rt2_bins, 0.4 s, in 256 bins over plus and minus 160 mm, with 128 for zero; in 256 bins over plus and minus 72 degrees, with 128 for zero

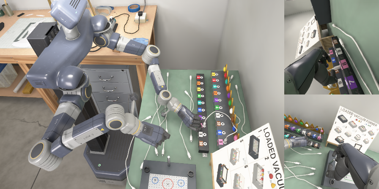R 442 -350 259, 5 26 -97, 99 -17 1, 16, tips 17 25 106, 17 70 108, 6 43 74, -10 41 66, -21 39 59. L 646 -139 64, 88 15 -46, -21 98 -7, 17, tips 17 -24 106, 17 -69 108, 6 -43 71, -10 -41 62, -22 -40 56. Base. Camera 533 -791 1032, -18 64 -74, 98 15 -11

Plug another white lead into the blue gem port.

0 128 128 128 128 128 128 210 128 128 128 128 128 128 128 128 128 128 128 128 128 128 128 94 133 162 124 132 120 209 128 128 128 128 128 128 128 128 129 128 128 130 128 128 129 128 128 128
